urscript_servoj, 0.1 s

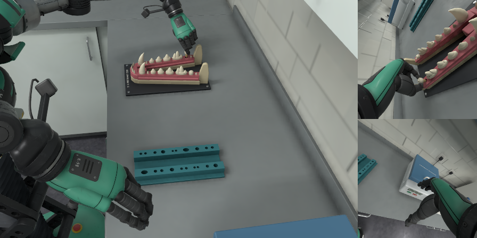R joints 69 70 -32 123 -105 98 -138, 426 -278 323, 0 0 -100, 100 0 0, 96, tips 15 -12 123, 21 106 124, 4 106 125, -13 107 122, -28 104 102. L joints 75 64 -76 42 128 -71 -111, 546 541 85, 33 10 -94, -32 95 -1, 5, tips 15 -33 124, 16 -61 125, 7 -44 67, -10 -41 59, -22 -41 54. Torso joints 330. Camera 537 -549 800, -1 70 -71, 100 4 3
servoj([1.2022, 1.2243, -0.5560, 2.1489, -1.8360, 1.7173, -2.4058]) # right
rq_move(0) # right
set_thumb([0.015, -0.012, 0.123]) # right
set_index([0.021, 0.106, 0.124]) # right
set_middle([0.004, 0.106, 0.125]) # right
set_ring([-0.013, 0.107, 0.122]) # right
set_little([-0.028, 0.104, 0.102]) # right
servoj([1.3161, 1.1165, -1.3349, 0.7265, 2.2414, -1.2444, -1.9342]) # left
rq_move(242) # left
set_thumb([0.015, -0.033, 0.124]) # left
set_index([0.016, -0.061, 0.125]) # left
set_middle([0.007, -0.044, 0.067]) # left
set_ring([-0.010, -0.041, 0.059]) # left
set_little([-0.022, -0.041, 0.054]) # left
set_torso([0.330])

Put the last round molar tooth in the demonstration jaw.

servoj([1.3022, 1.1095, -1.3311, 0.7180, 2.2466, -1.2377, -1.9455]) # left
rq_move(255) # left
set_thumb([0.016, -0.039, 0.123]) # left
set_index([0.016, -0.054, 0.124]) # left
set_middle([0.007, -0.044, 0.066]) # left
set_little([-0.021, -0.040, 0.054]) # left
